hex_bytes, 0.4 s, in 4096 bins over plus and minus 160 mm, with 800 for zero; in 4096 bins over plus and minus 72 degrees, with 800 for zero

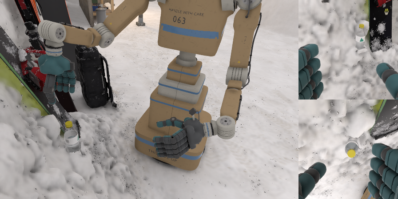R -390 456 720, -11 99 -6, 1 6 100, 86, tips 0 -58 181, 43 54 184, 14 54 184, -14 54 184, -43 54 184. L 80 571 593, -96 28 8, 8 -1 100, 110, tips 0 70 180, 43 -66 184, 14 -66 184, -14 -66 184, -43 -66 184. Camera 1112, 3 55 84, 100 -5 0

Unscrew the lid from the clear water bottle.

7CE8229C17F57FC7FF72280080080080080080080080080080080080080080080064F7FA8788008008004BB800800800800800800800800800800800800800800800
